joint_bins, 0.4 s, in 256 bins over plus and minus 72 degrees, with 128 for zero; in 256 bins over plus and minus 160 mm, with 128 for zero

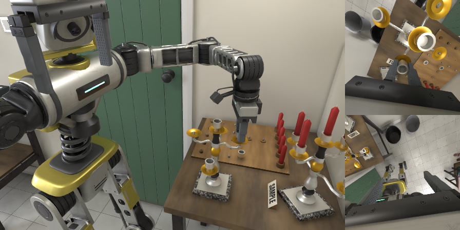R joints 164 40 -116 98 -33 109 -125, 285 -188 532, 0 0 -100, 0 -100 0, 110. L joints 89 44 -82 97 -90 97 -102, 464 196 227, 0 0 -100, -41 91 0, 26. Torso joints 457. Base. Camera 571 -433 648, -41 77 -50, 89 45 -3

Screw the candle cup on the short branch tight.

128 128 128 128 128 128 128 255 127 128 129 128 127 129 42 46 128 128 128 128
